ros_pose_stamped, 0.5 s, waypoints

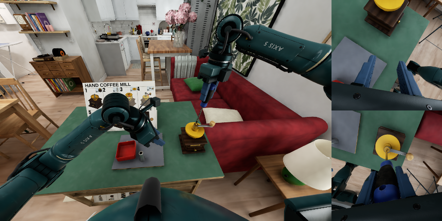R 457 -205 1174, -2 7 -100, 47 -88 -7, 33. L 371 -10 1055, 16 -48 -86, -94 -33 1, 40. Base. Head -6 40. Camera 114 -9 1406, 76 -8 -64, -11 -99 0
right_pose: {position: {x: 0.4571, y: -0.2047, z: 1.1736}, orientation: {x: -0.969, y: -0.245, z: 0.002, w: 0.035}}
right_gripper: {position: 0.0326}
left_pose: {position: {x: 0.3714, y: -0.0105, z: 1.0549}, orientation: {x: 0.788, y: -0.557, z: 0.212, w: 0.153}}
left_gripper: {position: 0.0403}
base: {forward: 0.0000, left: 0.0000, turn_left: 0.000}
head: {pan: -0.107, tilt: 0.700}

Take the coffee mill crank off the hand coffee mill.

right_pose: {position: {x: 0.4384, y: -0.2736, z: 1.2067}, orientation: {x: -0.988, y: -0.131, z: -0.009, w: 0.084}}
right_gripper: {position: 0.0000}
left_pose: {position: {x: 0.3792, y: -0.0285, z: 1.0580}, orientation: {x: 0.788, y: -0.557, z: 0.212, w: 0.153}}
base: {forward: -0.0002, left: -0.0002, turn_left: 0.000}
head: {pan: -0.110, tilt: 0.699}
